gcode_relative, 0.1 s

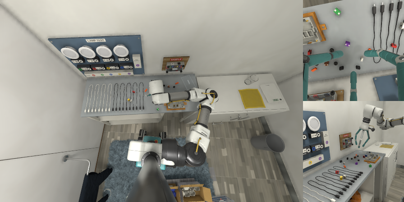R 481 25 207, 29 5 -95, 49 85 20, 55, tips 0 -33 199, 30 17 199, -30 17 199. Base. Camera 108 7 1040, 34 4 -94, 10 -99 0

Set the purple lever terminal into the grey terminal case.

G91 G1 X2.3 Y-1.8 Z-1.0 A-0.8 B0.7 C2.7 S38.1
M100 (thumb) 0.0 -1.7 0.0
M100 (index) 1.5 0.7 0.0
M100 (middle) -1.5 0.7 0.0
